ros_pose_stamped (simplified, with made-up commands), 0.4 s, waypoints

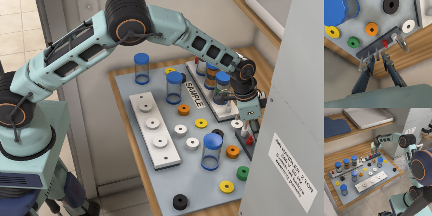R 687 145 105, 34 0 -94, 0 100 0, 26. Base. Camera 430 -692 989, -4 73 -68, 100 6 1
pose: {position: {x: 0.6875, y: 0.1450, z: 0.1053}, orientation: {x: 0.000, y: 0.985, z: -0.002, w: 0.174}}
gripper: {position: 0.0264}
base: {forward: 0.0000, left: 0.0000, turn_left: 0.000}

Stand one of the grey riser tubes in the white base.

pose: {position: {x: 0.6875, y: 0.1450, z: 0.1051}, orientation: {x: 0.000, y: 0.985, z: -0.002, w: 0.174}}
gripper: {position: 0.0084}
base: {forward: 0.0001, left: -0.0002, turn_left: 0.000}
